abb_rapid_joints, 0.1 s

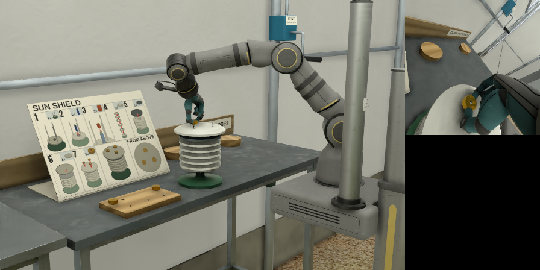R joints -35 32 6 69 -35 98 122, 462 202 1025, 1 -1 -100, 18 -98 1, 11, tips 13 23 91, 15 54 92, 6 37 52. Torso joints 516. Base. Camera -686 1350 1355, 68 -70 -22, -72 -70 0
MoveAbsJ [-35.2,32.4,6.4,69.2,-35.4,98.4,122.1], vmax, fine, tool0;
g_MoveTo 10.6;
Set_thumb [12.7,22.6,90.8];
Set_index [14.6,54.1,92.1];
Set_middle [5.7,37.5,52.4];
Set_torso [516.1];
Set_base [0.0,0.0,0.0];

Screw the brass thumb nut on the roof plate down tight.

MoveAbsJ [-35.2,32.6,6.4,69.0,-35.4,98.5,122.2], vmax, fine, tool0;
g_MoveTo 0.0;
Set_thumb [13.7,26.6,89.4];
Set_index [15.1,49.6,90.1];
Set_middle [5.7,37.3,52.7];
Set_base [0.1,-0.1,0.0];
